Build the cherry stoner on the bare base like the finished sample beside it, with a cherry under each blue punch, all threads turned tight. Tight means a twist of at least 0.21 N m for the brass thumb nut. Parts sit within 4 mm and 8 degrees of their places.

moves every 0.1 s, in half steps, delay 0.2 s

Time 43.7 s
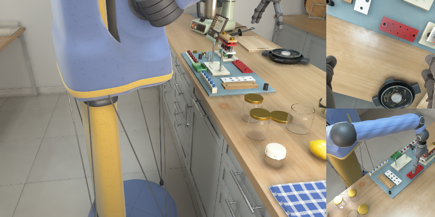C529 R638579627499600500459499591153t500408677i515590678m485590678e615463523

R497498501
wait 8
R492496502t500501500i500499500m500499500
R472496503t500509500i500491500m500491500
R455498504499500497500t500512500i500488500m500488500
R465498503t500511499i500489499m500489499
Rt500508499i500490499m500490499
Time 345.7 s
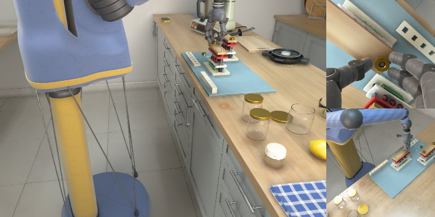C529 R575607648500600500425500567027t500474676i515524678m485524678e576474549

R496496502499402502500
R496496502499402502500
R499498502500404500500e477472516
R499498502500404500500
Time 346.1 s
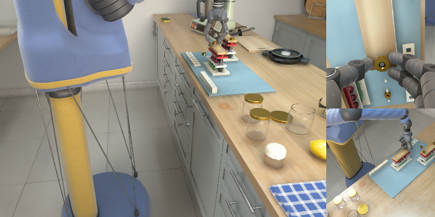C529 R575607649500600499401500488027t500474676i515524678m485524678e570465553

R496496502500402500500
R494496501500400500500e473470523
R496498499498398499500
R494498501498398499500
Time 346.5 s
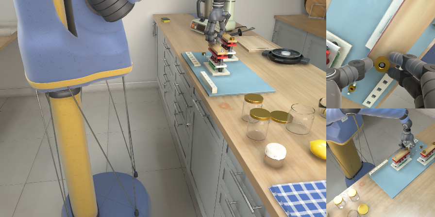C529 R575607649500600500435500424027t500474676i515524678m485524678e564457557

R496498502500398500500e469474525
R497496501499398502500
R496496499499396502500
R494496501500396500500e467476529
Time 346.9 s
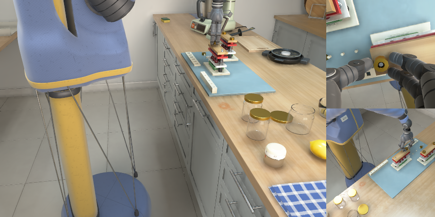C529 R575607649500600499497499400027t500474676i515524678m485524678e558452562

R494498501500398500500
R494498501500400500500e464478534
R497498501499402502500
R497496501500404500500e482492517
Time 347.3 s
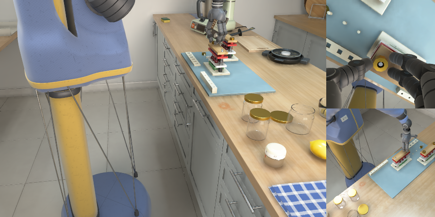C529 R574607649500600499569499428027t500474676i515524678m485524678e550445568

R496498499500414500500e499504504
R498500496500432500500e506508502
R498500499500456500500e508508503
R497498501500480500500
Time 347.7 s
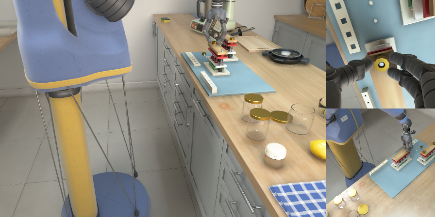C529 R574607649500600500600500491027t500474676i515524678m485524678e545442571

R496498502
hold
hold
R496498502t500507500i500493500m500492500e511512498
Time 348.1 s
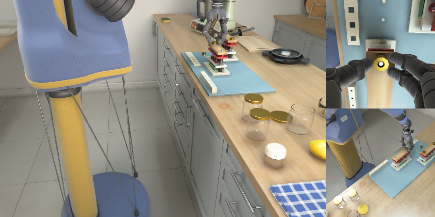C529 R574608649500600500599500512027t500474676i515524678m485524678e545442571

R495498504500506500500t500501500i500500501m500499500e524520489
R496498502500522500500t500505499i500496499m500496499e545534475
R498498503500540500500t500499500i500495500m500495500e561546461
R498498503500568500500i500495500m500496500e578568451
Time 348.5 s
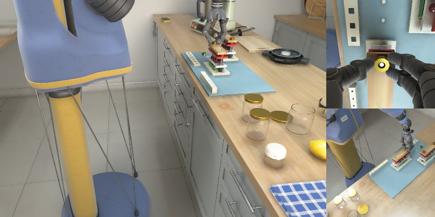C529 R574608649500600500600500507022t500477676i515521678m485521678e550445568

R496498502500592500500i500500501m500501501
R497498501500600500500t500505499i500499499m500497498
R496496502499600497500t500510497i500495497m500493497
R496498502499600497500t500513495i500492496m500490496
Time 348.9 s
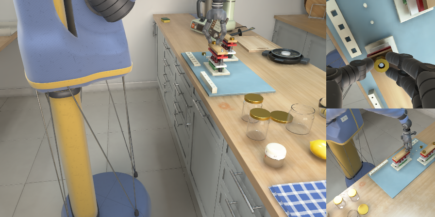C529 R574608649500600500588500453020t500477676i515518678m485520679e563456558

R499498502500602500500i500492497m500492497
R500498500500600500500t500511496i500491497m500491497
R500498500501600498500
R499496502501598498500e524536489
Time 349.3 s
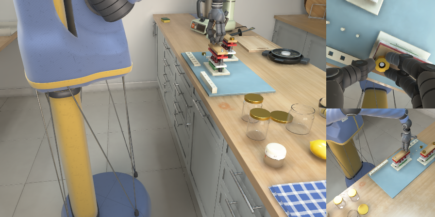C529 R574608649500600500530500405015t500480675i515517677m485517677e570465554

R500498500500596500500
R498498499500598500500
R498498499501598498500e520536492
R498498499501598498500
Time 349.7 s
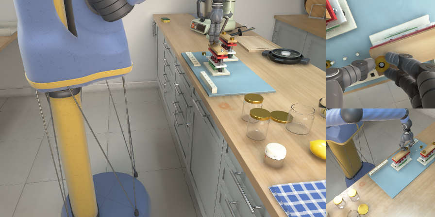C529 R575608649500600500466500406015t500480676i515517677m485517677e574471552

R497496501500596500500
R497496501500598500500e516534494
R497498501501596498500e508518498
R496496499501590498500e506512499
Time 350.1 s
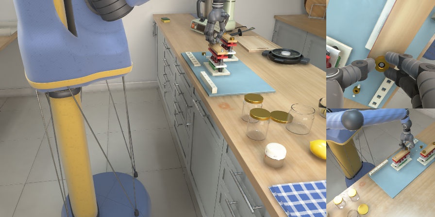C529 R575608649500600500411500454015t500480676i515517677m485517677e578478549

R494496501500584500500
R494498501500586500500e512528496
R494496501500592500500
R494496501501596498500
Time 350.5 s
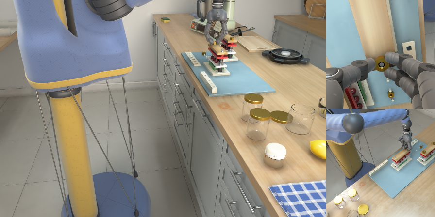C529 R575608648500600500405500530015t500480676i515517677m485517677e581483547

R494496501501598498500e513532494
R494496501500598500500
R493496503500596500500e510528495
R493496503501596498500
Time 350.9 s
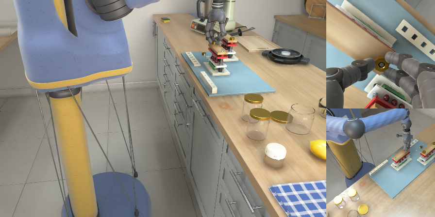C529 R575608648500600500449501586015t500479676i515517677m485517677e584490546

R493496503501596498500
R493496503502596501500t500513495i500493498m500493498e508528498
R495496504502588501500e504512498
R495496504501574498500e495486504
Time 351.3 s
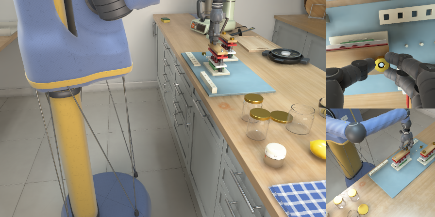C529 R574608648500600499520500598015t500479676i515516677m485517677e585495545

R495496504501554498500e488468511
R495496504500526500500
hold
R496496502500500500500
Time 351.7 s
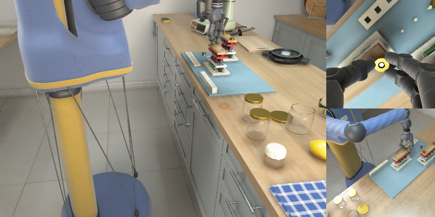C529 R574608648501600499564500577015t500480676i515517677m485517678e584491546

hold
hold
Rt500508497i500495498m500495498e496490502
R497496501500494500500t500502500i500499500m500499500e492478502
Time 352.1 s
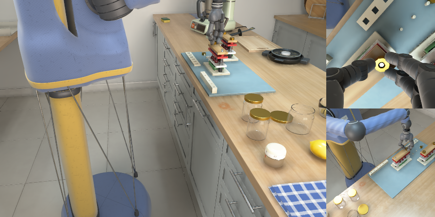C529 R574608648500600499565500576015t500480676i515517677m485517678e584491546

R497496501500482500500t500499500i500501500m500501500e488468504
R497494501500466500500t500498500i500502500m500503500
R499494502500438500500t500497500i500503500m500504500e490476505
R500498500499414502500t500497500i500503500m500503500
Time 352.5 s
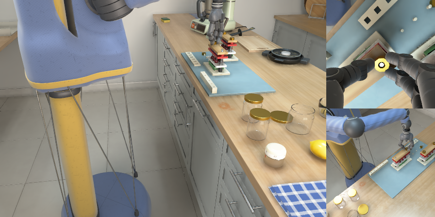C529 R574607648500600500558500582018t500478677i515518678m485518678e582486546

R498496499500408500500i500503500m500503500e487474508
R498498499500412500500m500501500e495488504
R500498500498414499500i500503500m500502500
R500498500498412499500
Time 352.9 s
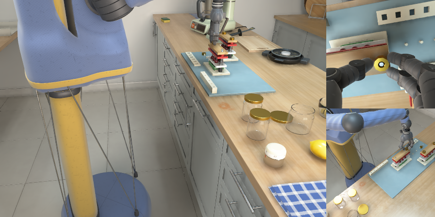C529 R574607648500600500499500600025t500475677i515521678m485522678e579480547

R499496502500404500500t500499500m500502500
R498498503499402502500i500501500e485474512
R498498503497402501500
R498496503498402499500e480468516
